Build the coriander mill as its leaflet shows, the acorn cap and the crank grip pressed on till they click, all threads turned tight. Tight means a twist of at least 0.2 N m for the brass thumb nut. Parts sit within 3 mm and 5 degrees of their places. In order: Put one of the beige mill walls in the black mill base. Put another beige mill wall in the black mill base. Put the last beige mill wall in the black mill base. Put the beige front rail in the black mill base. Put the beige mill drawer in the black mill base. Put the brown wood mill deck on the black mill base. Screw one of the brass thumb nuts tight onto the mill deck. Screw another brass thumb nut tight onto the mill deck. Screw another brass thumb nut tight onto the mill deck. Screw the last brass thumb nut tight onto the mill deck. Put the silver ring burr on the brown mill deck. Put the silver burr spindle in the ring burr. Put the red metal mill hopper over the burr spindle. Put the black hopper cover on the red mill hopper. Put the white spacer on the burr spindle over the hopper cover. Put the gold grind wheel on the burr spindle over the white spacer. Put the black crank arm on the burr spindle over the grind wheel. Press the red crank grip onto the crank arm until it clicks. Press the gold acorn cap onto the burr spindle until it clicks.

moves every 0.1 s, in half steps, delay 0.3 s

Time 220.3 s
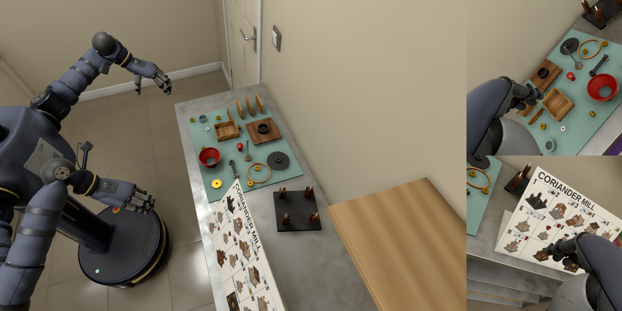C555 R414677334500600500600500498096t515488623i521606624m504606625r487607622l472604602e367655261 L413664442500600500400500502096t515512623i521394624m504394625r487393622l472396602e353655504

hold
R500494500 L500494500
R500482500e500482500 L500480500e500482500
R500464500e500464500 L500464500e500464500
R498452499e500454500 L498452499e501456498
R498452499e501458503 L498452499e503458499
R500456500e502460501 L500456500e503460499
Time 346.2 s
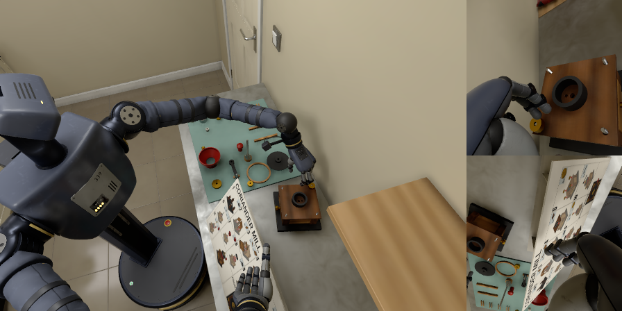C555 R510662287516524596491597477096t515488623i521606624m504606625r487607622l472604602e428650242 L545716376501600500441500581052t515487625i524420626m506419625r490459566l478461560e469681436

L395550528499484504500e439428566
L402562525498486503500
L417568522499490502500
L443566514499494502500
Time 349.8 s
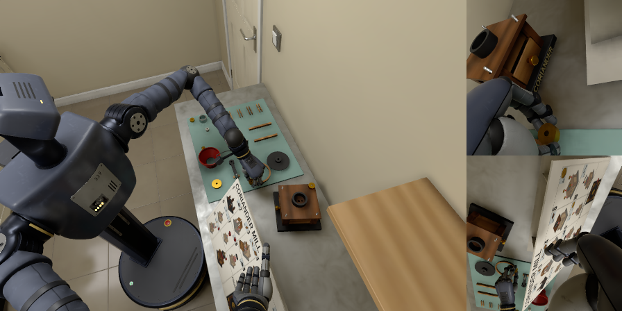C555 R510662287516524596491597477096t515488623i521606624m504606625r487607622l472604602e427649242 L506739383500600501430499571017t515472625i525439626m506439625r490460561l479460555e445666463

L568442406500534500500t503483495i497511496m500506498
L569448404498534499500t503481495i497512496m500507498r500499498l500499499
L568456406498532499500t503481494l500499499
L559476417500528500500
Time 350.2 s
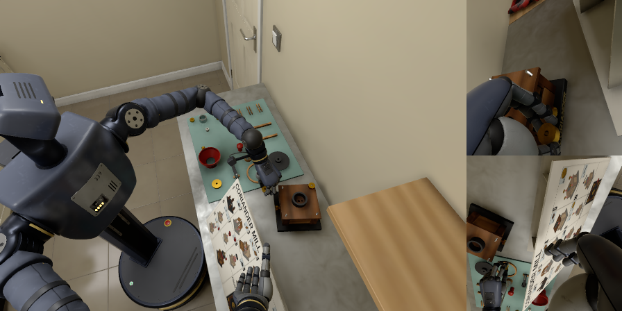C555 R510662287516524596491597477096t515488623i521606624m504606625r487607622l472604602e427649242 L520725365499600501447499585017t515471625i525440626m506439625r490459558l479460552e456680451

L546496434501522498500m500507497r499498499
L527514462500514497500
L510522487
L502516501
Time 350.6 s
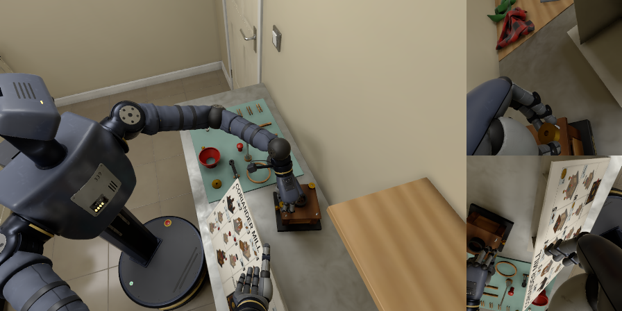C555 R510662287516524596491597477096t515488623i521606624m504606625r487607622l472604602e427649242 L533718346499600500468499595017t516471625i524439626m506439625r490458556l478459551e472685426

L499506502
L500500500
hold
Lt501482495
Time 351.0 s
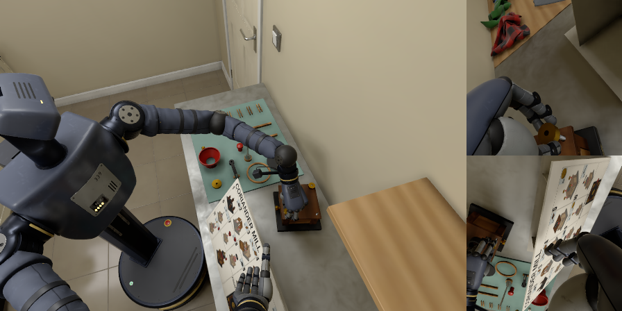C555 R510662287516524596491597477096t515488623i521606624m504606625r487607622l472604602e427649242 L536721343500600500472500596017t516471625i524439626m506439625r490457556l478458551e475686419

hold
L499502502499500502500
L500506500495500504500
L500510500492500504500
